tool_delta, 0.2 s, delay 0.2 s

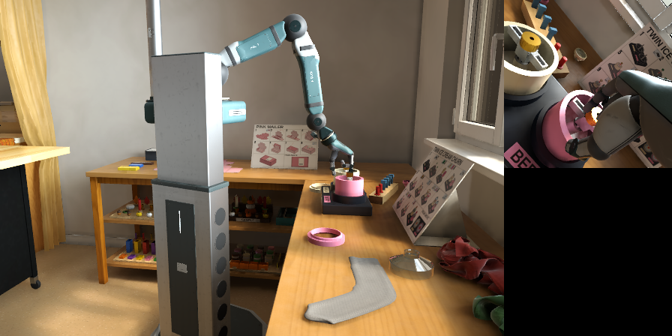R 361 318 1555, 0 100 0, 100 0 3, 30, tips 15 14 124, 17 76 125, 6 44 74. Base. Camera 1224, 0 19 98, 100 1 0

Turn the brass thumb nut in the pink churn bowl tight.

R475507500500500505503t500499500i499506501m500500500 B500500500
